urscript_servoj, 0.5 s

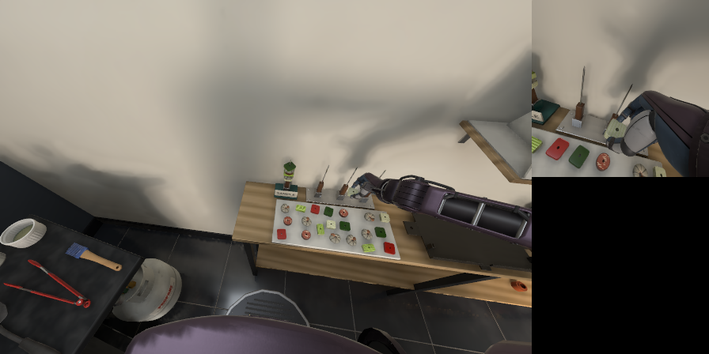R joints 90 68 -119 115 33 -37 98, 493 -233 151, 9 33 -94, 98 -21 2, 16, tips 13 19 104, 12 58 105, 5 37 54, -8 34 49, -18 34 43. Torso joints 774. Base. Head 8 52. Camera 125 7 648, 61 9 -79, 14 -99 0
servoj([1.5705, 1.1917, -2.0709, 2.0083, 0.5720, -0.6440, 1.7133])
rq_move(204)
set_thumb([0.013, 0.019, 0.104])
set_index([0.012, 0.058, 0.105])
set_middle([0.005, 0.037, 0.054])
set_ring([-0.008, 0.034, 0.049])
set_little([-0.018, 0.034, 0.043])
set_torso([0.774])
set_base([0.000, 0.000, 0.0000])
set_head([0.1399, 0.9062])

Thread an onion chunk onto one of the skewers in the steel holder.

servoj([1.6569, 0.9608, -1.9370, 2.0587, 0.6902, -1.1111, 2.0224])
rq_move(252)
set_thumb([0.013, 0.028, 0.102])
set_index([0.014, 0.049, 0.103])
set_middle([0.005, 0.038, 0.053])
set_ring([-0.008, 0.035, 0.047])
set_little([-0.018, 0.035, 0.043])
set_torso([0.778])
set_base([0.000, 0.000, -0.0001])
